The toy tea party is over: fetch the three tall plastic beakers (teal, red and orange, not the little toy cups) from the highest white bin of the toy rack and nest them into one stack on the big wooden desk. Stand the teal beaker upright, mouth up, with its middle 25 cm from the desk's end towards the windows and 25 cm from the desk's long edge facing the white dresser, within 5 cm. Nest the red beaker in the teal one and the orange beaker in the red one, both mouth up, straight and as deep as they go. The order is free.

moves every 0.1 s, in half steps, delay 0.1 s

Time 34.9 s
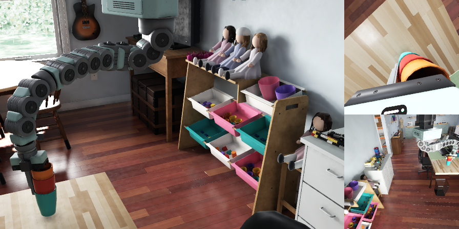C521 R385682530509600500600491498012e403582573

R535514485
R521508491
hold
hold
hold
hold
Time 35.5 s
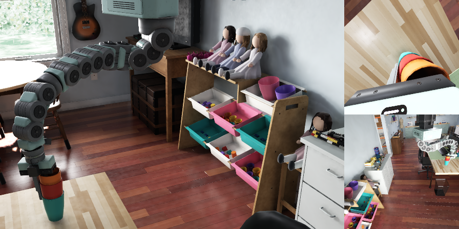C521 R389684529509600500600491498012e406582571

hold
R500502500
R500506500
R500510500
R500510500
R502512501
R502512501
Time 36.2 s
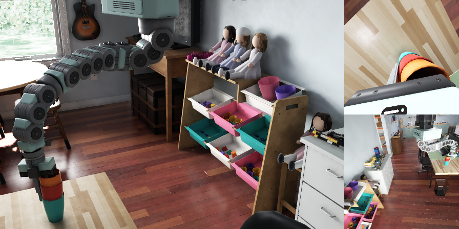C521 R389686529509600500600491498012e405584571

R502500501
hold
hold
hold
hold
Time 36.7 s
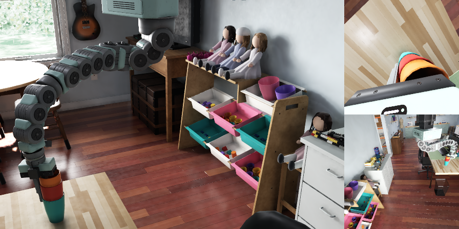C521 R389686529509600500600491498012e406584571

hold
R501498498500500500522
hold
hold
hold
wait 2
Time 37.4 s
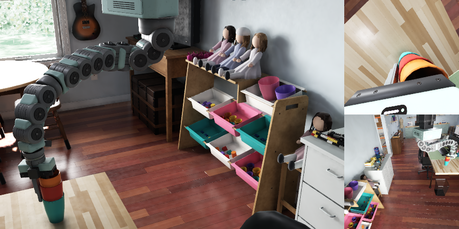C521 R389686529509600500600491498030e406584571

hold
R500482500
R500460500
R498434499e499466518
R500420500500500500503e494488536
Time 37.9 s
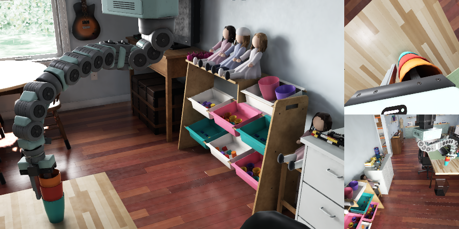C521 R389680529508600499600492498034e406578572

R499410502e492488535
R500404500501500498516e494470523
R494404500e492458514
R487408503501500498526
R484420500501500498500
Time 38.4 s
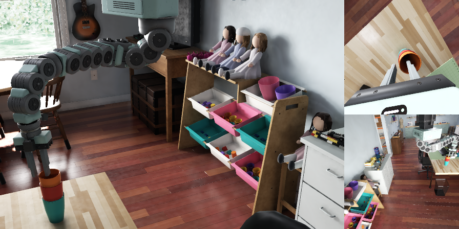C521 R388656529508600499600492498043e405569579

R485440502
R491464502
R498486501
hold
hold
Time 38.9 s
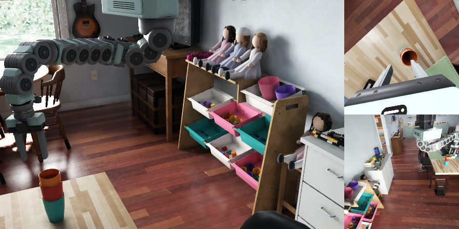C521 R385645529508600499600492498060e403565578

hold
hold
hold
hold
hold
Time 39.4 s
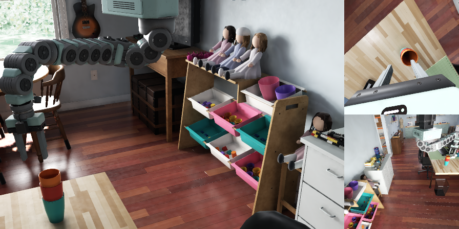C521 R385645529508600500600492498060e403565578

hold
hold
hold
hold
hold
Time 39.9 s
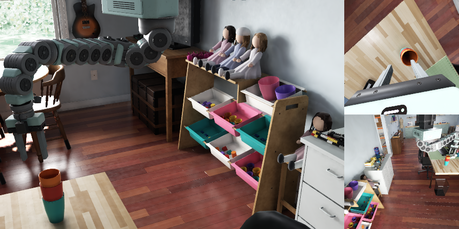C521 R385645529508600500600492498060e403565578

done
